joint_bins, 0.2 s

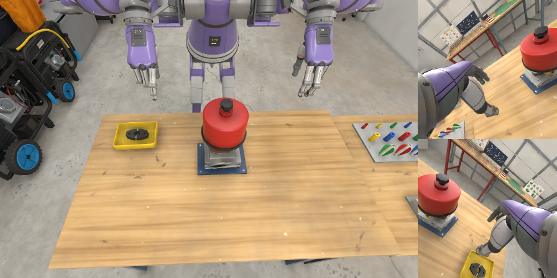R joints 147 59 -89 121 80 -83 60, 501 -185 278, 1 1 -100, 100 4 1, 48, tips 15 4 124, 15 89 126, 7 44 74, -10 40 66. L joints 148 64 -90 123 80 -84 60, 491 212 273, 0 0 -100, -100 0 0, 70, tips 15 -5 124, 24 -90 125, 6 -89 125, -10 -40 66. Torso joints 341. Base. Camera 939 -57 631, -59 2 -81, 3 100 1

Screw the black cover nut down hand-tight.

129 139 126 134 127 128 127 126 128 128 128 128 128 128 128 128 128 128 128 128 128 128 128 128 128 128 128 186 128 128 128 128 128 128 128 128 128 128 128 128 128 128 128 128
